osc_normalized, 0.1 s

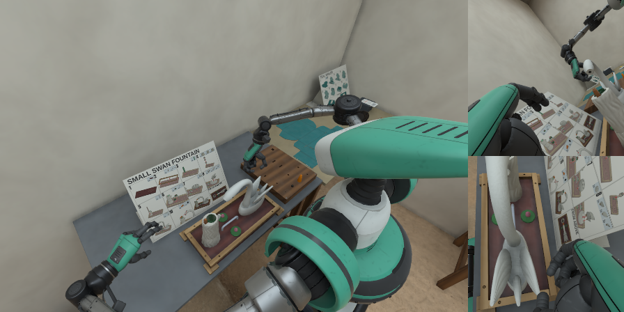R 422 -114 153, -47 -14 -87, 51 76 -40, 13, tips 17 27 107, 17 67 108, 6 43 74, -10 40 66, -22 39 59. L 435 401 165, 20 -75 -63, -16 61 -77, 83, tips 15 2 125, 24 -96 126, 7 -96 125, -10 -41 66, -22 -39 59. Base. Camera 2 478 889, 52 -53 -67, -69 -72 4

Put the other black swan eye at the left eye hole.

[0.019, 0.004, -0.008, 0.000, 0.004, -0.004, 0.71, 0.000, 0.000, 0.000, 0.000, 0.000, 0.000, 0.000, 0.000, 0.000, 0.000, 0.000, 0.000, 0.000, 0.000, 0.000, 0.021, -0.005, -0.007, 0.000, 0.005, 0.001, -0.73, 0.000, 0.000, 0.000, 0.000, 0.000, 0.000, 0.000, 0.000, 0.000, 0.000, 0.000, 0.000, 0.000, 0.000, 0.000, -0.145, -0.072, 0.002]
